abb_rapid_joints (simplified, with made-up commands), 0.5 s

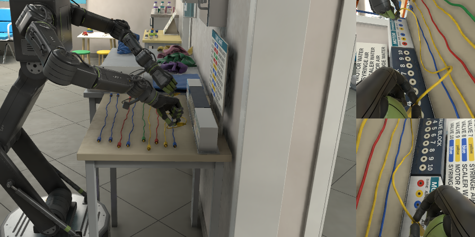R joints 55 59 -82 99 21 -29 4, 560 -286 63, 56 -36 -75, 53 85 0, 0, tips 17 36 107, 19 54 108, 7 43 67, -10 42 60, -22 40 54. L joints 68 37 -98 98 21 -31 7, 557 69 71, 64 12 -76, -22 98 -3, 0, tips 18 -36 106, 19 -54 108, 6 -44 68, -10 -41 60, -22 -40 55. Torso joints 466. Base. Camera 469 -1667 597, 6 94 -34, 100 -5 3
T_ROB_R: MoveAbsJ [54.9,59.4,-82.3,99.5,20.8,-29.1,3.9], v10, fine, tool0;
T_ROB_R: g_MoveTo 0.0;
T_ROB_R: Set_thumb [17.3,36.1,106.6];
T_ROB_R: Set_index [18.7,54.3,108.4];
T_ROB_R: Set_middle [6.5,43.4,67.4];
T_ROB_R: Set_ring [-10.1,41.8,60.0];
T_ROB_R: Set_little [-21.7,40.2,54.5];
T_ROB_L: MoveAbsJ [68.3,36.9,-97.9,97.6,21.3,-30.5,7.3], v10, fine, tool0;
T_ROB_L: g_MoveTo 0.0;
T_ROB_L: Set_thumb [17.5,-35.8,106.3];
T_ROB_L: Set_index [18.8,-54.5,107.6];
T_ROB_L: Set_middle [6.5,-43.7,68.0];
T_ROB_L: Set_ring [-9.8,-41.5,60.2];
T_ROB_L: Set_little [-21.6,-40.5,55.0];
Set_torso [466.3];
Set_base [0.0,0.0,0.0];

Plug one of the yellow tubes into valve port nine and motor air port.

T_ROB_R: MoveAbsJ [80.6,58.2,-112.2,95.7,56.1,-8.3,-26.5], v300, fine, tool0;
T_ROB_R: Set_thumb [18.0,40.5,104.1];
T_ROB_R: Set_index [19.4,49.6,105.9];
T_ROB_R: Set_middle [6.5,44.4,66.0];
T_ROB_R: Set_ring [-10.1,41.8,58.4];
T_ROB_R: Set_little [-20.7,40.2,53.5];
T_ROB_L: MoveAbsJ [75.0,26.7,-103.8,90.7,32.3,-23.4,0.2], v200, fine, tool0;
T_ROB_L: Set_thumb [17.7,-39.2,104.7];
T_ROB_L: Set_index [18.9,-51.1,105.9];
T_ROB_L: Set_middle [6.4,-43.8,68.2];
T_ROB_L: Set_ring [-9.9,-41.4,60.2];
T_ROB_L: Set_little [-21.1,-40.5,54.7];
Set_base [-0.1,0.0,0.0];
